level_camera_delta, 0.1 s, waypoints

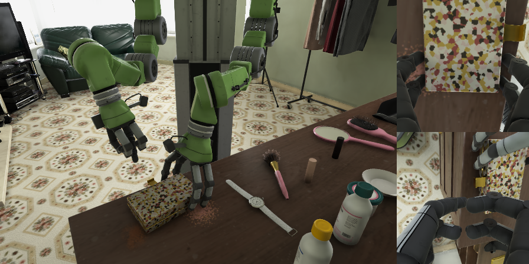R -165 354 517, 30 94 -16, 57 -32 -76, 0, tips 0 0 146, 18 11 109, -18 11 108, -18 -11 108. L -41 418 469, -27 94 -21, -62 0 78, 103, tips 18 60 147, 18 -59 147, -18 -59 147, -18 59 147. Camera 440, 0 48 88, 100 1 0

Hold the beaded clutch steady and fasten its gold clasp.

R500500499t500500500i500500500m500500500r500499501 L500501500500500500491t500489500i500498499m500510500r500491499
